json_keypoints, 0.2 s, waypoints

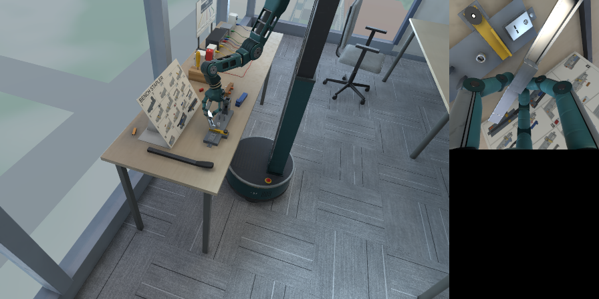R 345 369 119, 25 27 -93, 88 34 33, 16, tips 0 -27 153, 9 5 149, -9 5 148. Base. Camera 62 1452 1024, 11 -68 -72, -97 -23 7
{"arm": {"points": [314.8, 336.6, 230.3, 328.9, 363.0, 112.7, 360.3, 375.1, 124.6], "thumb": [0.0, -27.1, 152.8], "index": [9.1, 5.2, 148.7], "middle": [-9.5, 5.5, 147.7]}, "base": [0.0, 0.0, 0.000]}

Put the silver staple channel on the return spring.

{"arm": {"points": [303.5, 347.1, 216.5, 297.1, 352.8, 96.3, 318.2, 353.1, 97.1], "thumb": [0.0, 5.9, 134.8], "index": [3.0, -12.8, 140.9], "middle": [-8.4, -9.5, 143.6]}}
